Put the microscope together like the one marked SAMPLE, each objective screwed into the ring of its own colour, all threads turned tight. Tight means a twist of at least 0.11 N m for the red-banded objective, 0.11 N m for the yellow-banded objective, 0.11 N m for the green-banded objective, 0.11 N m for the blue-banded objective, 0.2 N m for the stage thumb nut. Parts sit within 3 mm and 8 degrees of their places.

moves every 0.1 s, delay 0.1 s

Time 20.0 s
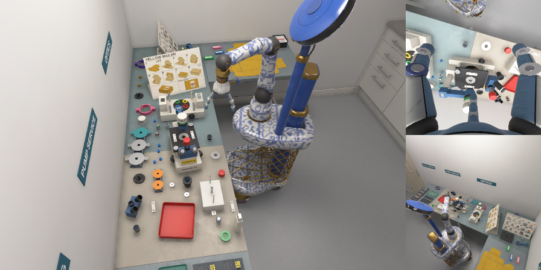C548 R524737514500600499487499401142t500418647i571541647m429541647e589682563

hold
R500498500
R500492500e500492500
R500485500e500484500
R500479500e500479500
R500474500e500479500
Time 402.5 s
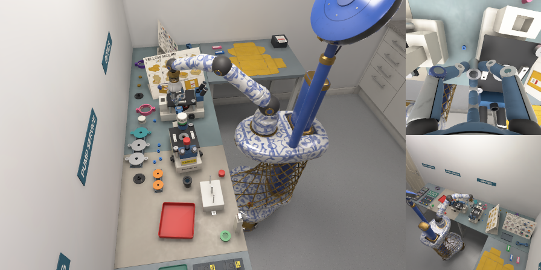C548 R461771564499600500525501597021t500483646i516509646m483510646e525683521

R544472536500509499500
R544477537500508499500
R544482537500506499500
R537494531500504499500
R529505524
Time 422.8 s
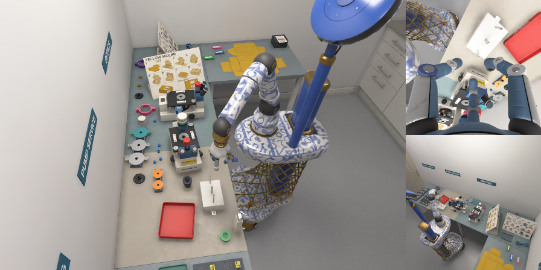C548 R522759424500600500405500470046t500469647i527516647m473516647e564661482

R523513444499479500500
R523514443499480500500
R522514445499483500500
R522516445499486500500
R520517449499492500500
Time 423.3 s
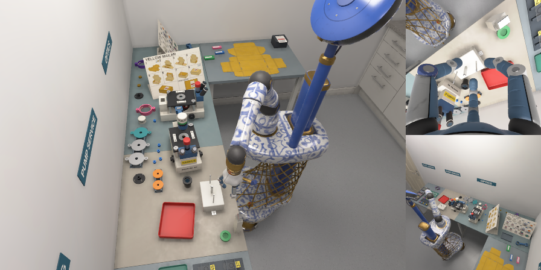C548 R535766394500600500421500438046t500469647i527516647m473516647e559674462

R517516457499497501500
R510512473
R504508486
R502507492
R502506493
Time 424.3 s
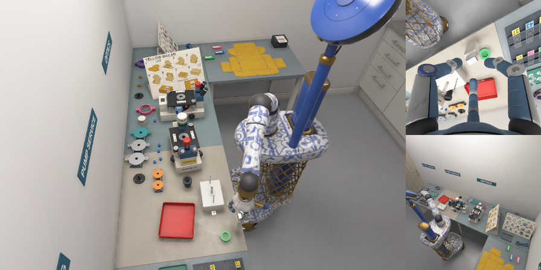C548 R542774375499600500425499434046t500468647i527516647m473516647e560684450

R501527501
R501533501
R500533501
R500527501
R500518500499500500500
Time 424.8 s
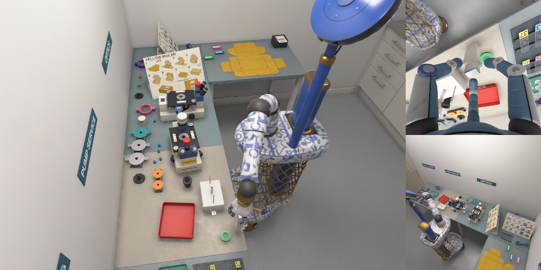C548 R543789376499600500425499434046t500468647i527516647m473516647e559690446

R500509500
hold
hold
Rt500503500i497498500m502499500
Rt500505500i496497500m504497500
Rt500505500i496497500
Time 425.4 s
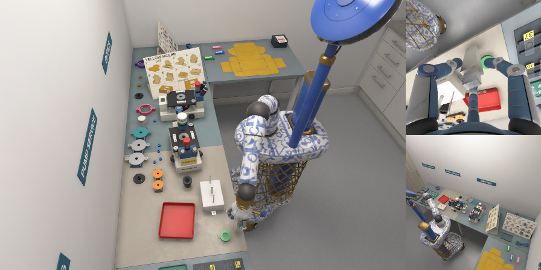C548 R543793376499600499425499434046t500469647i527516647m473515647e558691446

Rt500505500i495497500m504497500
Rt500505500i495498500m505498500
Rt500505500i495498500m505498500
Rt500505500i495497500m505498500
Rt500500499i495497500m502499500
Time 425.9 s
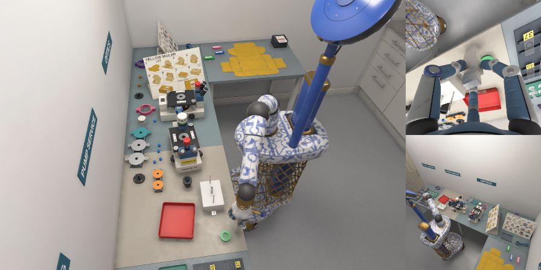C548 R543792376499600499425499434030t500477647i520512647m480512647e558691446

Rt500503499i496498498m504497498
Rt500508497i491494495m510494495
R500500501t500513495i486492492m515490492
Rt500514494i486491492m516490491
hold
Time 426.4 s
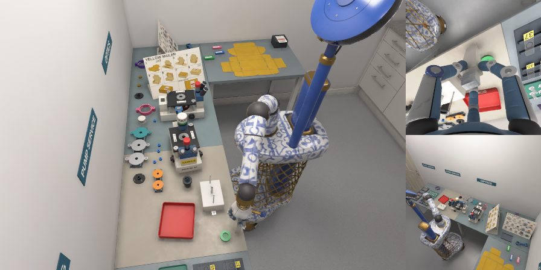C548 R543793376499600499425499434024t500479646i516509646m482511646e558691446

Ri487492493m515489492
Ri487493493
hold
hold
R500489501
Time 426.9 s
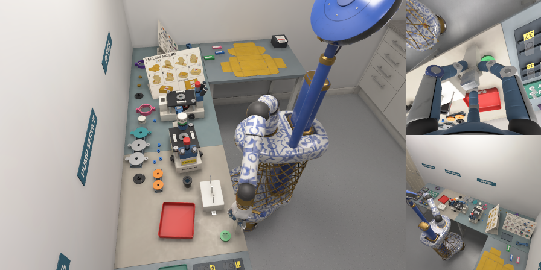C548 R543793376499600499425499434024t500479646i516509645m482511646e558691446

R498478505
R494468517m514488492
R489463531
R485462542
R482463549501499499500
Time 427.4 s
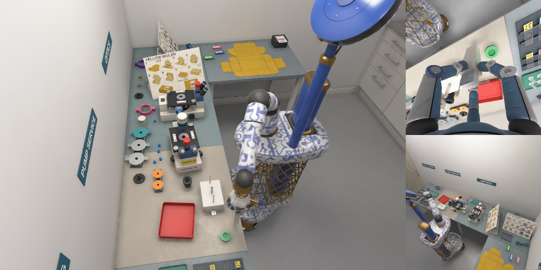C548 R538777387499600498425498434024t500479646i515509645m482511646e559677458

R481465551
R481467552i489494494m514487491
R481468553
R481469554
R480471554501499500500
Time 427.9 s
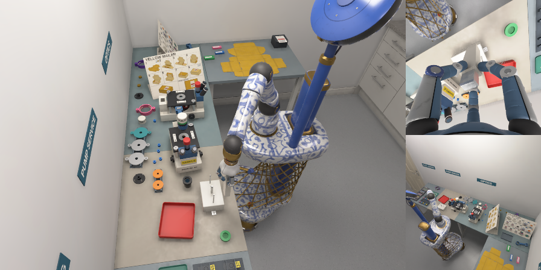C548 R528760416499600498425499434024t500479646i515509645m482511646e563662481

R480473553
R482477550
R484484543
R489493530
R493501517
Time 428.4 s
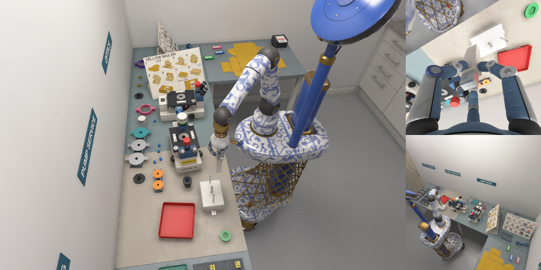C548 R519750440499600499426499433024t500479646i515509645m482511646e570656495

R497503508i490494495m514486491
R499501502501500500500
R500499500
hold
hold
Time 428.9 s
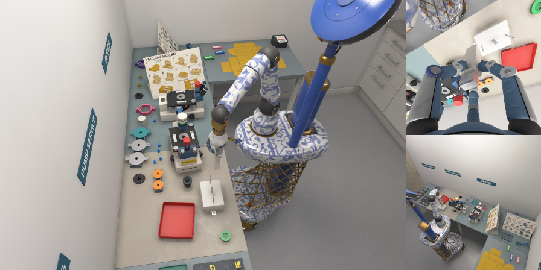C548 R518751441499600500426499433024t500479646i515509645m482510646e570656495

B500496500
B501489500
B502481500
B503473499
B503466499
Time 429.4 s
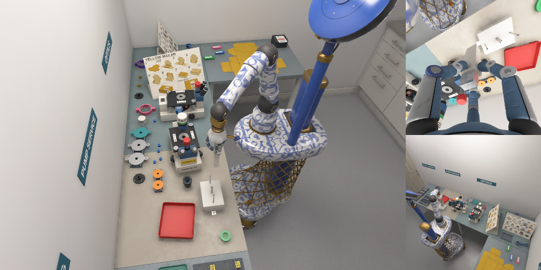C548 R516751449499600500426499433024t500479646i515509645m482510646e568656503

Rt499513494i491494496 B503459499
B504454499
B504449499
B505445499
B505440499
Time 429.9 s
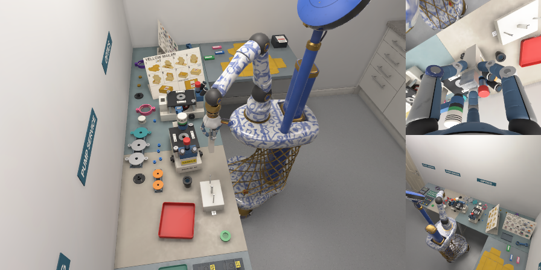C548 R510751474499600500425499433024t500479646i515509646m482510646e563656528

B505438499
B505436499
B506435499
Rt499514494i492494496m514486491 B506436499
B505438499
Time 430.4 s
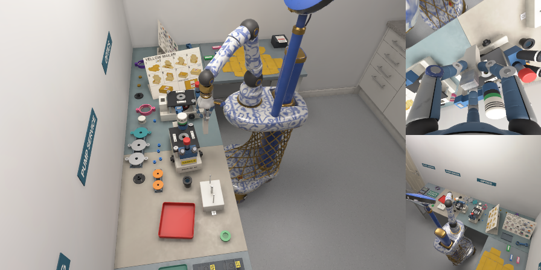C548 R503751506499600500425499434024t500479646i515509646m482510646e556656556

B505439499
B505443499
B504448499
B504453499
B503458499
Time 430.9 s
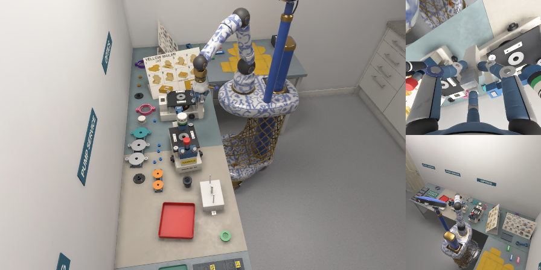C548 R496751538499600500425499434024t500479646i515509646m482510646e549656592

Ri493495496m514485490 B503465499
B502472499
B502480500
Rt499514493m513486491 B501487500
hold
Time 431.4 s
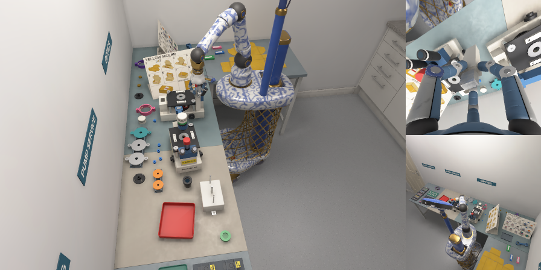C548 R493751552499600500425499434024t500479646i515509646m482510646e546656604

hold
hold
hold
hold
Rt499514494i494495497m514486491
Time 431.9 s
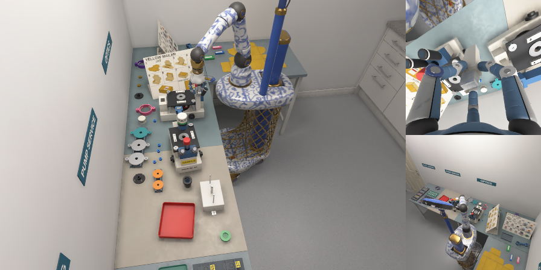C548 R493751552499600500425499434024t500479646i515509646m482510646e546656606

hold
hold
R489497505
R477495511
R463494518
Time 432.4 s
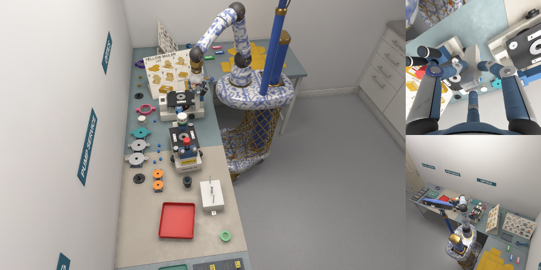C548 R488750555500600500425499434024t500479646i515509646m482510646e544656605

R453492522501501500500
R448492524502501500500
R446492525502501500500
R447492525502502501500
R446493525502502501500
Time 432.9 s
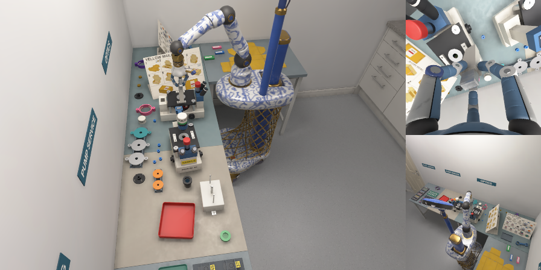C548 R464747566500600502424502435024t500479646i515509646m482510646e532661604

R445498525
R447503525501501501500
R456512522501501501500
R467518517
R481518509
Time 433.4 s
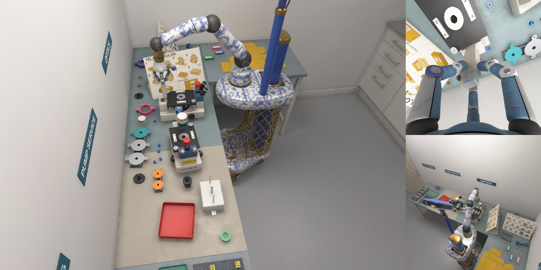C548 R437750579500600504422503437024t500479646i515509646m482510646e513672604

R493514504
R499507501
hold
hold
hold
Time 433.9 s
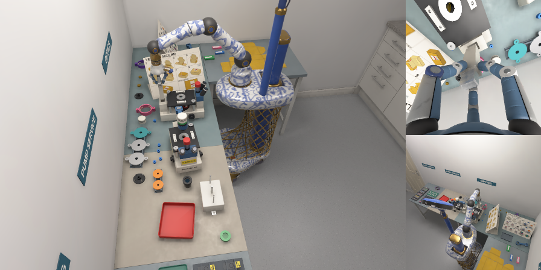C548 R433755581500600504422502437024t500479646i515509646m482510646e509676604

hold
R501502500499501500500
R501505500499502499500
R501507500499501499500
R501507500
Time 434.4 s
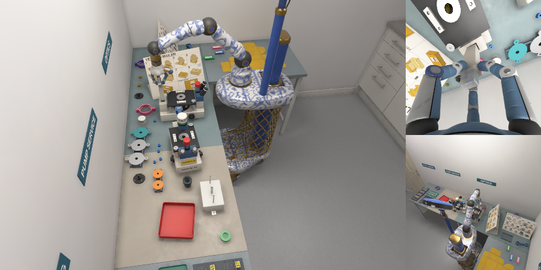C548 R433757581501600503421502438024t500479646i515509646m482510646e508676604

R501507500
R500507500
R500504500
hold
hold
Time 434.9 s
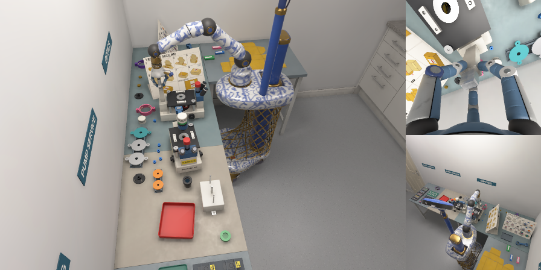C548 R433761580500600503422502438024t500479646i515509646m482510646e508677604

hold
R500500500
R501505500
R501511501
R500514501
R500513500
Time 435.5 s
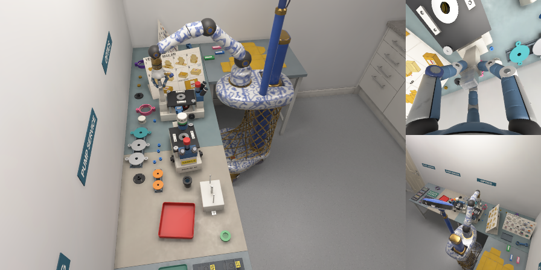C548 R434764581500600503422502438024t500479646i515509646m482510646e507678604

R501507500
R501501500
hold
hold
R500502500t499511495i496497498m511490494
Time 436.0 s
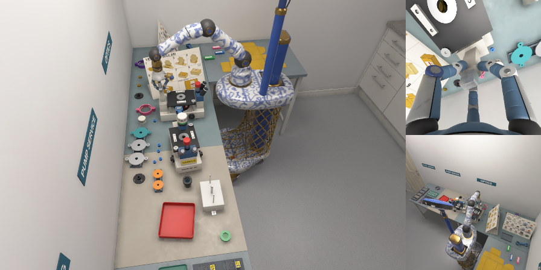C548 R433767581500600503421502438024t500478646i515509646m482510646e506678604

Rt500504498i499499499m503496498
Rt500499500i501500500m499500500
Rt500499500i501501500m499500500
Rt500498500i502501500m499501500
Rt500498500i502501500m498501500
Rt500494500i506504500m495503500
Rt500494500i508505500m494503500
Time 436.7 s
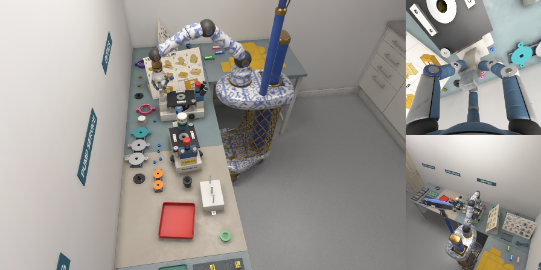C548 R433767581500600503422502438030t500475646i518510646m479512646e506678604

Rt500496500
Ri504503501
Ri502501501
hold
hold
R501488501
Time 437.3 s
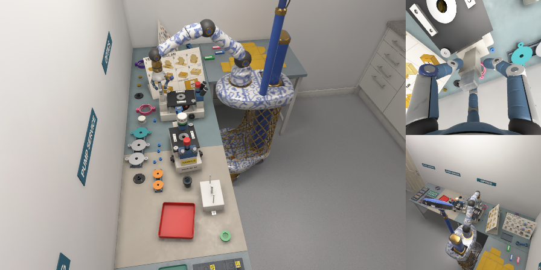C548 R433767581500600503422502438043t500470646i526515647m474515646e506678604

R501475501t500499500i501501500m499501500
R500468501
R498467502500501499500
R494463512499505500500
R489461523499508501500
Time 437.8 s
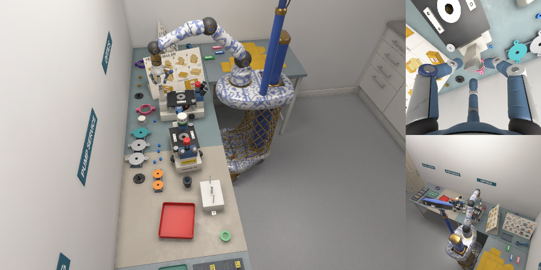C548 R433753581501600502421502439046t500469646i527515647m473516646e509675606

R486463533498510501500
R485471535498511500500
R487486529499508500500
R492501518
R496505508500501500500
